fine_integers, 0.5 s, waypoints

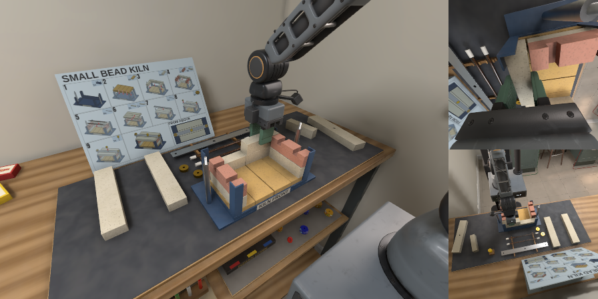R 473 18 115, 0 0 -100, -100 1 0, 29. Base. Camera 109 361 410, 70 -43 -57, -53 -85 -1
47344,1830,11462,22126,-22269,-42,2898,0,0,0

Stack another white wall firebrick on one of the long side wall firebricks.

47339,1834,11463,22262,-22167,-40,4012,3,0,1
